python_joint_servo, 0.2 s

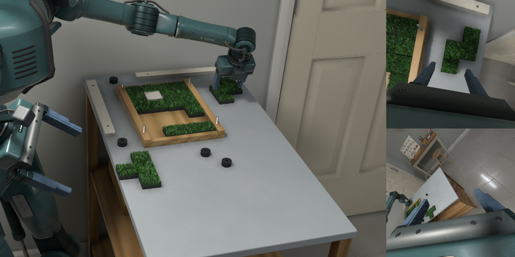R joints -14 53 59 140 -84 89 29, 332 -337 368, 70 40 -59, 18 -90 -40, 110. L joints 56 47 -49 41 -139 90 109, 481 602 65, -21 36 -91, 87 49 -1, 71. Torso joints 467. Base. Camera 684 -1178 1001, -14 84 -53, 98 21 7
right.servo_j([-0.247, 0.925, 1.037, 2.447, -1.470, 1.555, 0.499])
right.gripper.move(0.110)
left.servo_j([0.970, 0.818, -0.863, 0.709, -2.420, 1.566, 1.898])
left.gripper.move(0.071)
torso.move(0.467)
base.move(0.000, 0.000, 0.000)

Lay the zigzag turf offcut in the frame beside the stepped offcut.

left.servo_j([0.975, 0.774, -0.871, 0.582, -2.428, 1.488, 1.869])
